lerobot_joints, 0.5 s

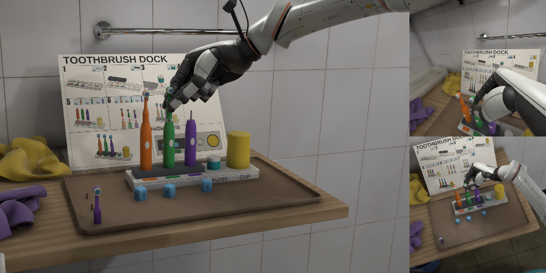R joints 8 2 102 38 48 -25, 681 98 986, 12 65 -75, 99 -17 1, 0, tips 24 52 177, 24 77 178, 9 64 89, -14 60 80, -31 59 73. Torso joints 288. Camera -197 671 1190, 77 -58 -26, -60 -80 3
{"j1.pos": 7.9, "j2.pos": 2.3, "j3.pos": 101.9, "j4.pos": 37.9, "j5.pos": 48.3, "j6.pos": -25.4, "grip.pos": 0, "thumb_x.pos": 23.7, "thumb_y.pos": 52.2, "thumb_z.pos": 176.7, "index_x.pos": 23.7, "index_y.pos": 77.2, "index_z.pos": 178.3, "middle_x.pos": 9.0, "middle_y.pos": 63.7, "middle_z.pos": 89.4, "ring_x.pos": -14.1, "ring_y.pos": 60.0, "ring_z.pos": 80.5, "little_x.pos": -31.1, "little_y.pos": 59.3, "little_z.pos": 73.1, "t1.pos": 287.7}

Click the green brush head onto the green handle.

{"j1.pos": 8.8, "j2.pos": 5.1, "j3.pos": 100.2, "j4.pos": 38.6, "j5.pos": 52.6, "j6.pos": -31.9, "grip.pos": 0, "thumb_x.pos": 22.2, "thumb_y.pos": 68.4, "thumb_z.pos": 171.7, "index_x.pos": 25.9, "index_y.pos": 62.0, "index_z.pos": 172.6, "middle_x.pos": 9.0, "middle_y.pos": 63.6, "middle_z.pos": 89.1, "ring_x.pos": -14.7, "ring_y.pos": 61.0, "ring_z.pos": 79.5, "little_x.pos": -30.6, "little_y.pos": 59.3, "little_z.pos": 73.1, "t1.pos": 287.0}
